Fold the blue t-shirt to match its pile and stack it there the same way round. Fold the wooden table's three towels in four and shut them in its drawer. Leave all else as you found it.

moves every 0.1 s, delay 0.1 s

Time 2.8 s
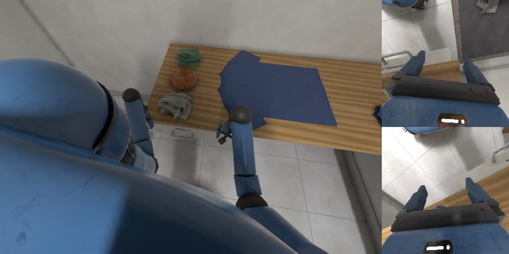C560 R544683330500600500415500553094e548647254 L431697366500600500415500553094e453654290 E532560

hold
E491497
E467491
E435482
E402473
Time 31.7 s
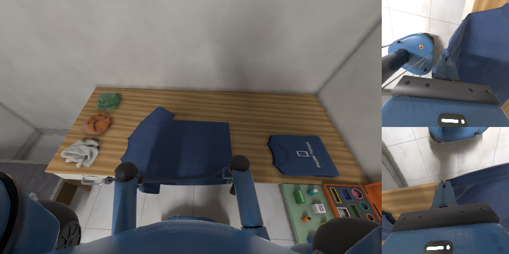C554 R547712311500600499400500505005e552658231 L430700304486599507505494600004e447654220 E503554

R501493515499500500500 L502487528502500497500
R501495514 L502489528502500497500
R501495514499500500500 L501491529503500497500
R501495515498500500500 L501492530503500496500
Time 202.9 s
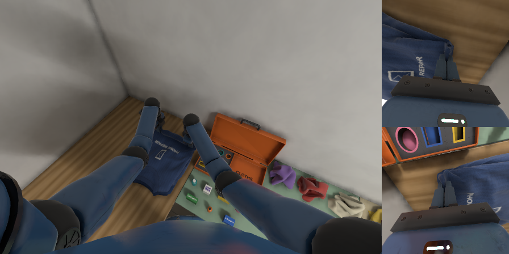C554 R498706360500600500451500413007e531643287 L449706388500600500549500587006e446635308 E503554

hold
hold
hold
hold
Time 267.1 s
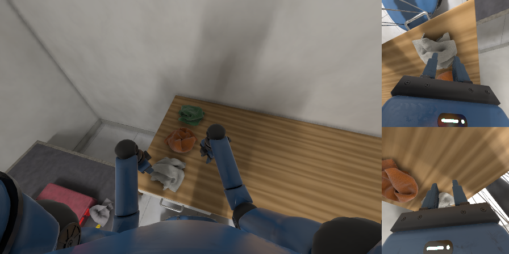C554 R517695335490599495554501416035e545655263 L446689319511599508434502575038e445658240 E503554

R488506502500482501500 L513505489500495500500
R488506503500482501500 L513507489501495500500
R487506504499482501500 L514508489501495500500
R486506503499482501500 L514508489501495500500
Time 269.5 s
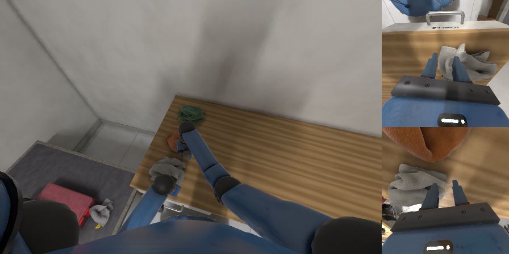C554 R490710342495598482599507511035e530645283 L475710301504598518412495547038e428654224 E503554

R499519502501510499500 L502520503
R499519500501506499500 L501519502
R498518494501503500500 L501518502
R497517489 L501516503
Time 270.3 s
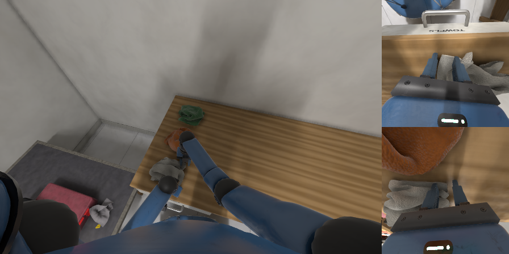C554 R489724340493599484600506495035e530646281 L476724303503599516412495548038e431655227 E503554

L500500500
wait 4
L499501501
hold
hold
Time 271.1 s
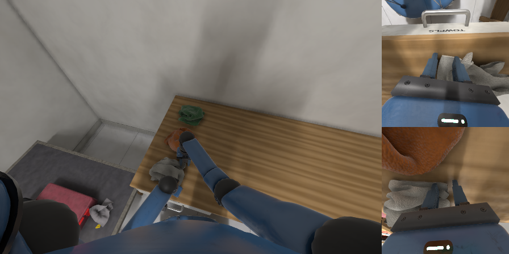C554 R489725339493598484600506495035e530646281 L475725303503599516412495548038e431655227 E503554

hold
R499502499500500499493 L499500501500500500493
R498501499500500499487 L497500501500500500487
R497501499 L497501502
R497502500500500500482 L497501502500500500481
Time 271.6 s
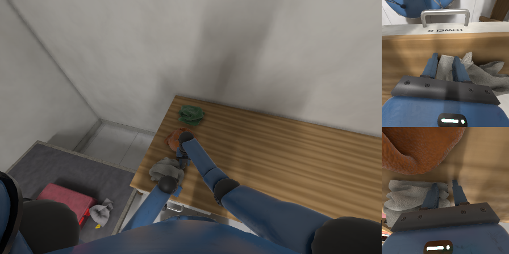C554 R488724339493599484600506495035e530646281 L475725303503599516412495548038e431655227 E503554

R497502500 L497500501
R498501500500500500494 L497501501499500500494
R498502500 L497501502
R498502500499500499496 L498501502500500500496
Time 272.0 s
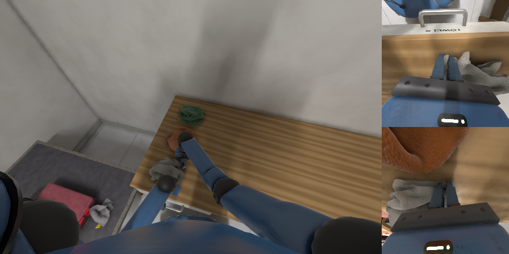C554 R487724340493599485600507495012e529646282 L473725304503599515412495548012e432655227 E503554

R497501500 L497501502
R498502500 L497501502500500500495
R497502500 L497501502
L497501502
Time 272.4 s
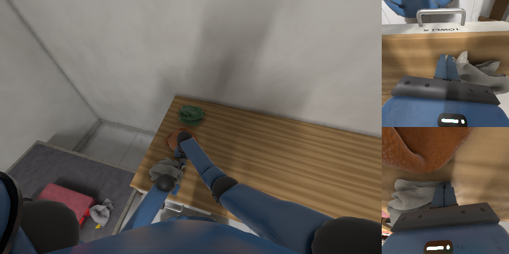C554 R486724340493598484600506495007e528645283 L472725305503599515412495548004e432655227 E503554

R498502500
hold
hold
hold
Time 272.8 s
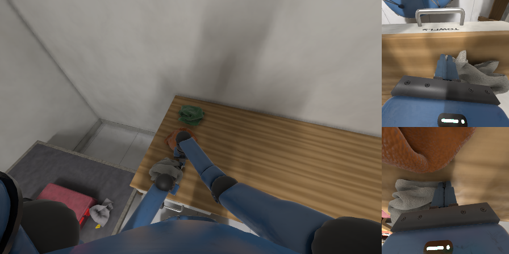C554 R485724340493598484600506495007e527644283 L472725305503599515412495548004e433655227 E503554

R500500500 L500499500
R500493500e501492498 L500493500e500491499
R500484500e500483499 L499484500e500482500
R500477500501499500495e500479499 L500477500e500478499
R500474499e501480498 L500473500e500479499
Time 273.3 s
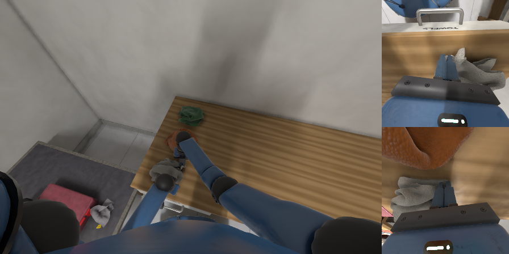C554 R485724339493598484600506495006e528645282 L472725305502599515412495548004e433655226 E503554

R500475499500500500500e501480499 L500475500e500479499
R500479500e500479500 L500479500e500479500
R500483500e500479501 L500483500e500480500
R500489500e499480502 L500489500e500482501
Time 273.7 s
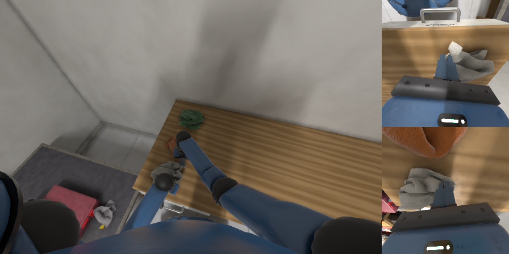C554 R485723339494599484600506496003e528645282 L472723305502599515412495548004e433655226 E503554

hold
hold
hold
hold
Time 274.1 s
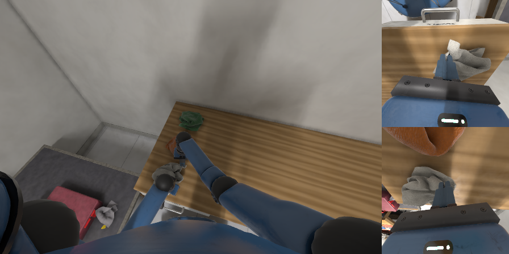C554 R485725339494599484600506496003e528645282 L472725305502599515412495548004e433655226 E503554

hold
hold
R505494502500503500500 L504494499500500499500
R511489504500507499500 L508489498
R517484505500510498500 L511484497500500499500
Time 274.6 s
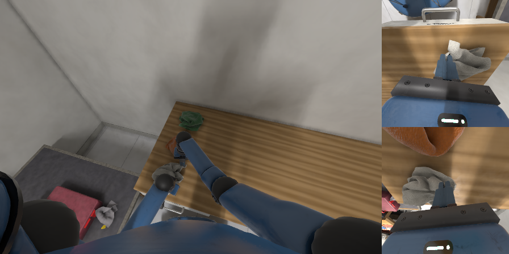C554 R486724340493599484600506494003e528645282 L472724305503599515412495547004e433655226 E503554

R521480506500512498500 L514479497500500498500
R524477507501514498500 L515476497500501498500
R527476506501516497500 L516475498500501498500
R527475505502516497500 L516475499500501498500
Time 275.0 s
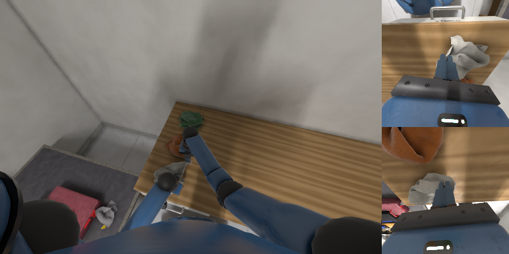C554 R494716342493599487597503476003e533648279 L478716303505599516412497548004e431655227 E503554

R528475505503515497500 L515475499501501498500
R528476503503515497500 L513475500501501498500
R528475502503515498500 L512475501501502498500
R530475501504515499500 L512475504502505499500
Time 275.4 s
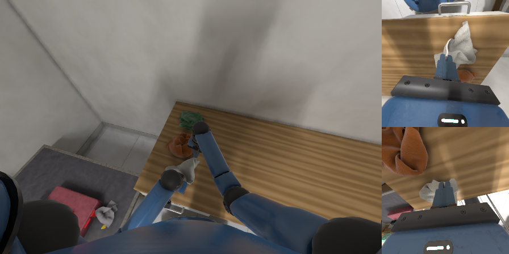C554 R507705344494600492589501454003e539651274 L484705303508598517413499549004e431656230 E503554

R531475501505514499500 L513475507503508499500
R532476500507514499500 L513475511504511499500
R533476500508514499500 L512475513505514500500
R533475500508514500500 L512475515506516501500
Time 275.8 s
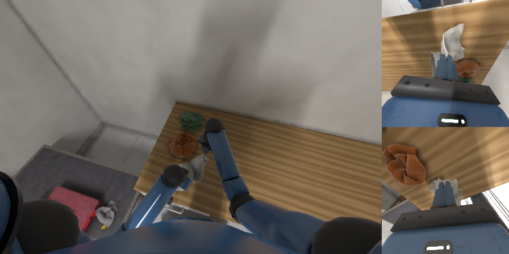C554 R520694345495600502577505436003e544654269 L490694306512597520419498558004e434657235 E503554

R532475499508514500500 L513476516507517501500
R530477498508514501500 L513477516507517502500
R529478497509514501500 L513477517508516503500
R528479496508514502500 L513478517508515503500
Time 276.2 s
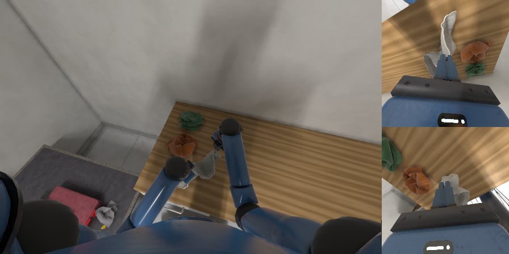C554 R535683344496599515561515422003e548656262 L495683313516595526436490576004e439658241 E503554

R526480495507514503500 L514479516507514503500
R525480496507513503500 L514480516507514503500
R524481496507513503500 L513481517507513504500
R523482495507514504500 L513482518508513505500
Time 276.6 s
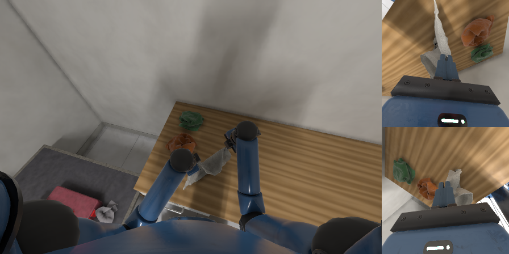C554 R546674342496596528543526414003e551657257 L501674320518593533455478586004e445658248 E503554

R523482495507514505500 L514482518508513505500
R523482496507514505500 L514482518508512505500
R522482496507513505500 L515482519508512506500
R521483496507513506500 L515483520508512507500
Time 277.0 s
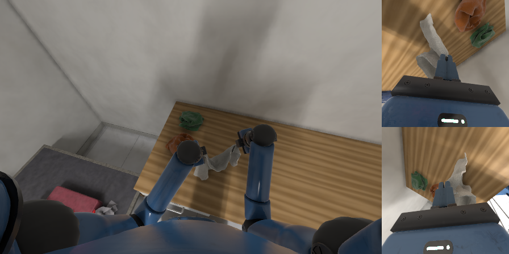C554 R557666340497592538522538410003e553657252 L507666328518590540474465590004e452657256 E503554

R520484496507513506500 L514483521508512507500
R518486496507512506500 L514485520508511507500
R516487496506511506500 L513487518508510506500
R513490497504509505500 L510490514506508505500
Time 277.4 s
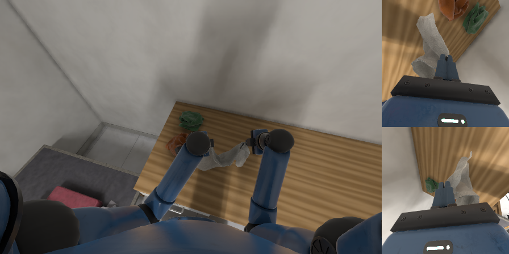C554 R565659338497587549501549413003e553658249 L514659337516587547494453588004e459655263 E503554

R509493498503506504500 L507492511505506504500
R504496499502504502500
L500499501501501501500
hold
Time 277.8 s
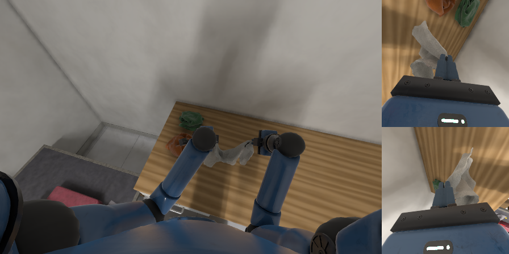C554 R570656337497585553490553416003e554658248 L517655342516584552505447585004e463654266 E503554

hold
R500500500
hold
hold
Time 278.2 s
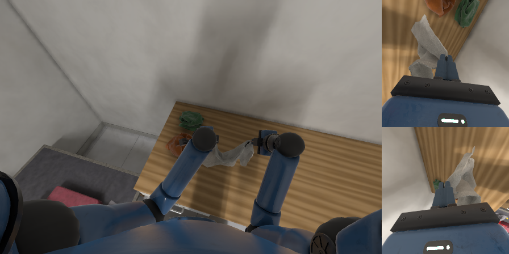C554 R570655337497585553490553416003e554658248 L517655342516584552505447585004e463654266 E503554

hold
hold
hold
hold
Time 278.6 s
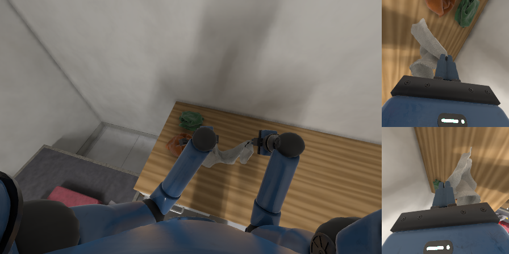C554 R570656337497585553490553416003e554658248 L517655342516584552505447585004e463654266 E503554

hold
hold
hold
hold
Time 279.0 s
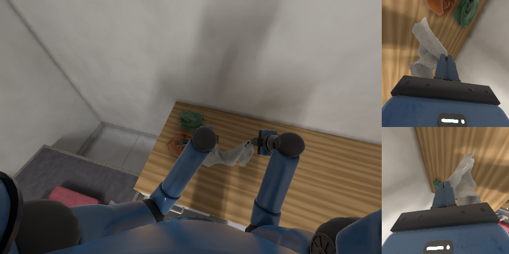C554 R570656337497585553490553416003e554658248 L517655342516584552505447585004e463654266 E503554

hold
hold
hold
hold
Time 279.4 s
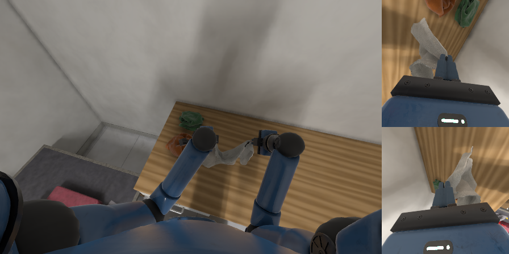C554 R570656337497585553490553416003e554658248 L517655342516584552505447585004e463654266 E503554

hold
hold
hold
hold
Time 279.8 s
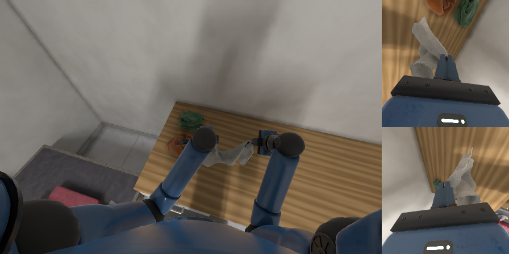C554 R570656337497585553490553416003e554658248 L517655342516584552505447585004e463654266 E503554

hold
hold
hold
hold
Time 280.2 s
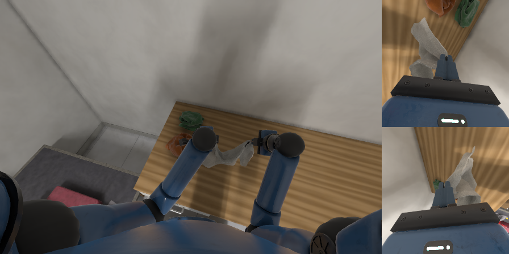C554 R570656337497585553490553416003e554658248 L517655342516584552505447585004e463654266 E503554

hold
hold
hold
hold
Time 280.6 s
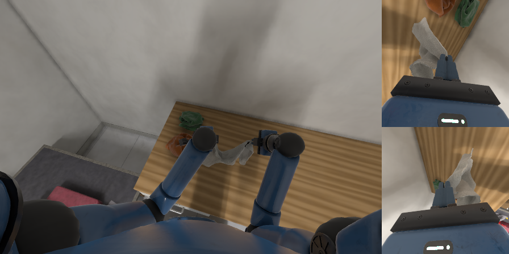C554 R570656337497585553490553416003e554658248 L517655342516584552505447585004e463654266 E503554

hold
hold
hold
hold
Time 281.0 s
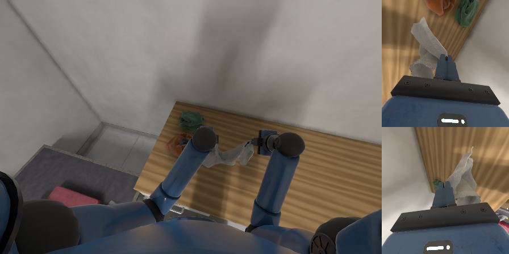C554 R570656337497585553490553416003e554658248 L517655342516584552505447585004e463654266 E503554

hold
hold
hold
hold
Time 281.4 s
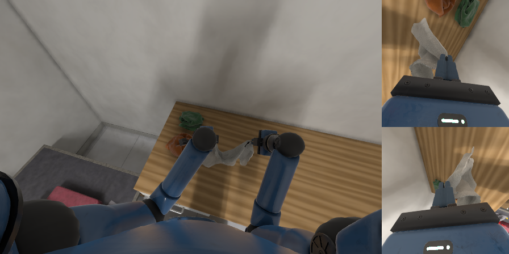C554 R570656337497585553490553416003e554658248 L517655342516584552505447585004e463654266 E503554

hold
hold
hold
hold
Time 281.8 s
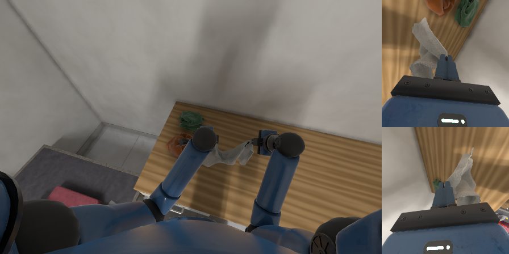C554 R570656337497585553490553416003e554658248 L517655342516584552505447585004e463654266 E503554

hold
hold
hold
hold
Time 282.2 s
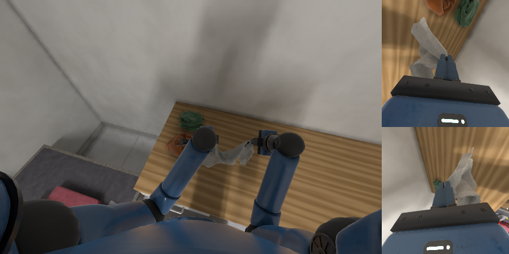C554 R570656337497585553490553416003e554658248 L517655342516584552505447585004e463654266 E503554

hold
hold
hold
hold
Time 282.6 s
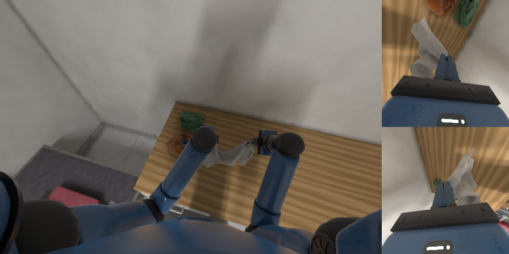C554 R570656337497585553490553416003e554658248 L517655342516584552505447585004e463654266 E503554

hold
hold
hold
B499497499
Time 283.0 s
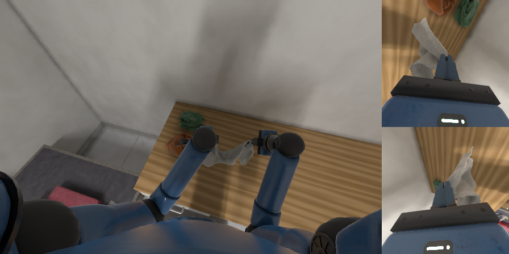C554 R570656337497585553490553416003e554658248 L517655342516584552505447585004e463654266 E503554

B498492498
B497487497
L503499499 B496483495
B494479494
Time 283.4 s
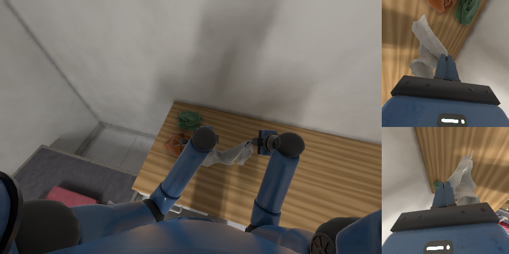C554 R570655337497585553490553416003e554658248 L518655342516584552505447585004e463654266 E503554

B493474493
B492471492
B492468491
B491465490
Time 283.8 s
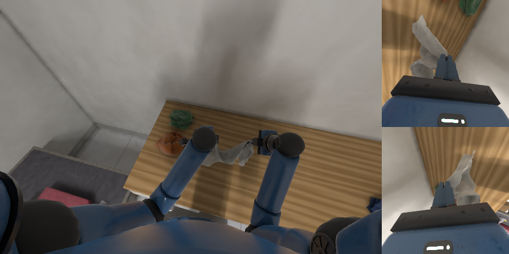C554 R570656337497585553490553416003e552658249 L517655342516584552505447585004e461654267 E503554

B490462489
B489459489
B489457488
B488455487
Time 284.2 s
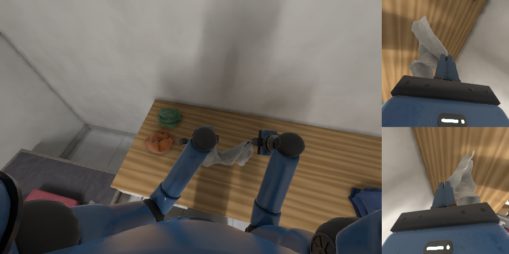C554 R570656337497585553490553416003e552658249 L517655342516584552505447585004e461654267 E503554

B487453487
B487451487
B487450486
B487451486
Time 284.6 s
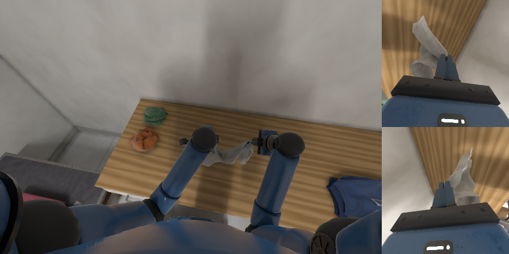C554 R570655337497585553490553416003e551658249 L517655342516584552505447585004e460654267 E503554

B487451486
B487450486
B487450486
B487452487
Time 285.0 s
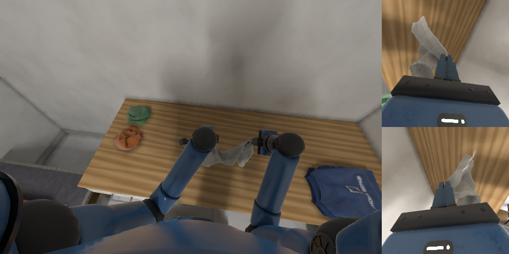C554 R570656337497585553490553416003e551658249 L517655342516584552505447585004e460654267 E503554

B487454487
B488455487
B489457488
B490460489
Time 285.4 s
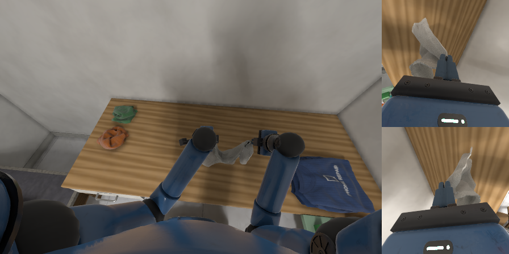C554 R569656337497584553490553416003e551658249 L517655342515584552505447584004e460654267 E503554

B490463490
B491466490
B492469491
B493472492
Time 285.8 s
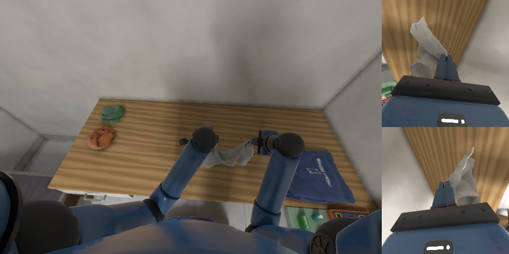C554 R569656337497585553490553416003e551658249 L517655342515584552505447584004e461654267 E503554

B493476493
B494480495
B496484496
B498489497
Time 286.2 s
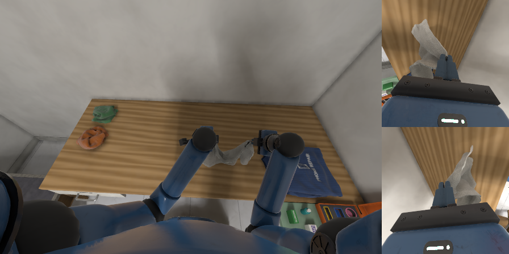C554 R569656337497584553490553416003e552658248 L517655342515584552505447584004e461654267 E503554

B499493498
hold
hold
hold
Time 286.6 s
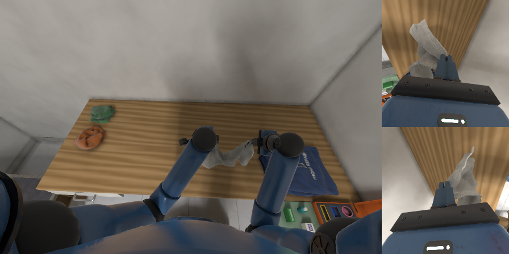C554 R569656337497585553490553416003e553658248 L517655342515584552505447584004e463654266 E503554

hold
hold
hold
hold
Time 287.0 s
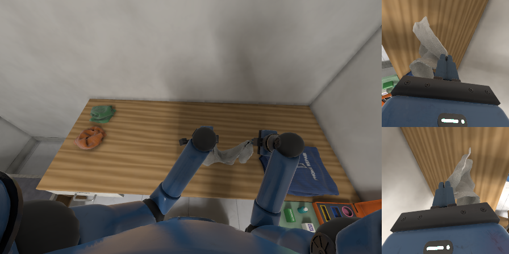C554 R570655337497585553490553416003e554658248 L517655342516584552505447584004e463654266 E503554

hold
hold
hold
hold
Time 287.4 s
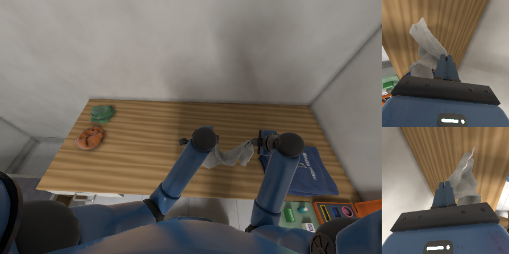C554 R570656337497585553490553416003e554658248 L517655342516584552505447585004e463654266 E503554

hold
hold
R497499501 L494499500
R492498502501500501500 L486498501
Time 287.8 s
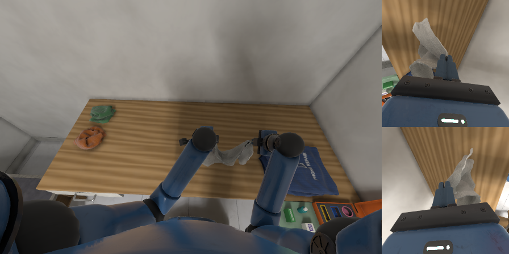C554 R569656337497585553490553416003e554658248 L517655342516584552505447584004e463654266 E503554

R487497503501499501500 L477497502501500499500
R484496503501499501500 L471497503
R483495503501499501500 L468496504501499500500
R482495504501499501500 L466495504501499500500
